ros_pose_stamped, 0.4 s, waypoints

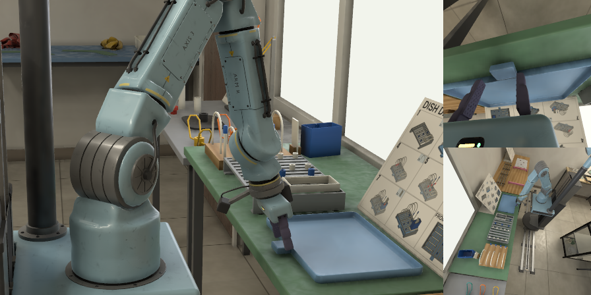R 398 174 8, 28 0 -96, 0 100 0, 58. Base. Camera -38 -1156 538, 22 94 -25, 97 -23 2
pose: {position: {x: 0.3984, y: 0.1742, z: 0.0077}, orientation: {x: -0.003, y: 0.990, z: -0.001, w: 0.143}}
gripper: {position: 0.0580}
base: {forward: 0.0000, left: 0.0000, turn_left: 0.000}

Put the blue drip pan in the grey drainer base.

pose: {position: {x: 0.3999, y: 0.1718, z: -0.0143}, orientation: {x: -0.005, y: 0.991, z: 0.002, w: 0.137}}
gripper: {position: 0.0588}
base: {forward: 0.0001, left: 0.0004, turn_left: 0.000}
